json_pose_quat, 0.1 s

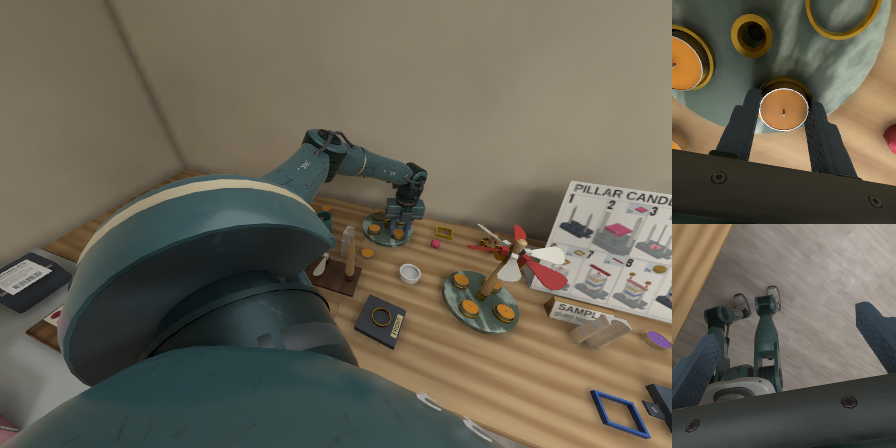R 410 -301 1296, 0 0 -100, 0 -100 0, 110. L 529 461 839, 0 0 -100, 83 -56 0, 36. Base. Head 61 41. Camera 70 74 1356, 37 66 -65, 87 -49 0
{"right": {"position": [0.410, -0.301, 1.296], "rotation": [0.000, -1.000, 0.000, 0.000], "gripper": 0.110}, "left": {"position": [0.529, 0.461, 0.839], "rotation": [0.000, -0.884, -0.467, 0.001], "gripper": 0.036}, "base": [0.000, 0.000, 0.000], "head": [1.061, 0.711]}

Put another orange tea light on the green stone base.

{"right": {"position": [0.411, -0.301, 1.296]}, "left": {"position": [0.529, 0.460, 0.838], "rotation": [-0.002, -0.884, -0.467, 0.005], "gripper": 0.052}}
